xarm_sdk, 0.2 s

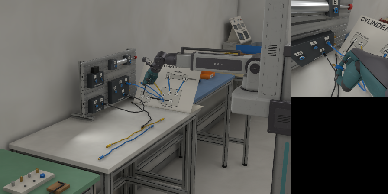R 725 48 159, 33 36 -87, 47 -87 -18, 0, tips 17 38 103, 20 58 104, 7 33 70, -8 29 64, -17 31 56. Base. Camera -468 2328 809, 44 -86 -27, -89 -46 0
arm.set_servo_cartesian([724.9, 48.5, 159.2, -168.5, -26.8, 23.2])
arm.set_gripper_position(0)
arm.move_thumb(17.3, 38.1, 103.3)
arm.move_index(19.7, 58.2, 103.5)
arm.move_middle(6.6, 32.8, 70.2)
arm.move_ring(-7.8, 28.8, 64.3)
arm.move_little(-17.1, 31.0, 56.5)
base.move(0.0, 0.0, 0.0)

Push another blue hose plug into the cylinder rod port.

arm.set_servo_cartesian([743.0, 18.1, 198.0, -168.9, -23.6, 17.9])
arm.set_gripper_position(4)
arm.move_thumb(19.7, 53.4, 93.4)
arm.move_index(22.1, 43.6, 93.8)
arm.move_middle(6.6, 32.5, 70.4)
arm.move_ring(-8.0, 28.6, 63.8)
arm.move_little(-16.5, 31.0, 57.5)
base.move(0.0, -0.2, 0.0)
